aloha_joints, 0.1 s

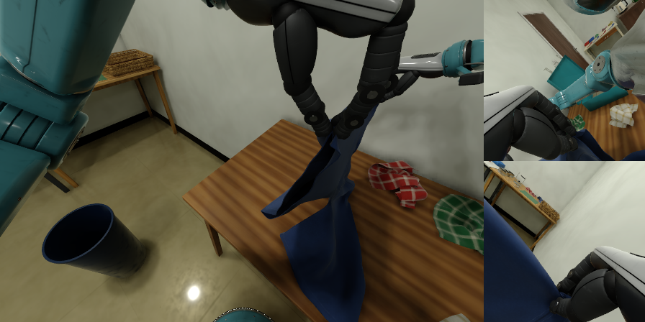R joints 69 64 -25 86 88 -73 -17, 582 -411 334, 24 14 -96, 84 46 28, 0, tips 15 37 124, 21 49 125, 5 51 125. L joints 101 5 -47 102 108 -75 -5, 300 -108 459, -10 -31 -95, 31 89 -32, 0, tips 14 -40 125, 21 -54 125, 5 -54 125. Torso joints 256. Base. Head -6 46. Camera 169 -8 551, 69 -7 -72, -10 -100 0
[1.771, 0.093, -0.828, 1.785, 1.889, -1.314, -0.090, 0.00, 0.014, -0.040, 0.125, 0.021, -0.054, 0.125, 0.005, -0.054, 0.125, 1.205, 1.121, -0.443, 1.497, 1.542, -1.280, -0.300, 0.00, 0.015, 0.037, 0.124, 0.021, 0.049, 0.125, 0.005, 0.051, 0.125, 0.256, 0.000, 0.000, 0.000, -0.099, 0.800]

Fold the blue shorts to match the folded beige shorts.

[1.849, 0.064, -0.792, 1.756, 1.891, -1.280, -0.006, 0.00, 0.019, -0.070, 0.109, 0.019, -0.035, 0.116, 0.005, -0.044, 0.120, 1.288, 1.133, -0.418, 1.465, 1.569, -1.351, -0.307, 0.00, 0.019, 0.067, 0.111, 0.018, 0.030, 0.115, 0.005, 0.041, 0.120, 0.255, 0.000, 0.000, 0.000, -0.096, 0.799]
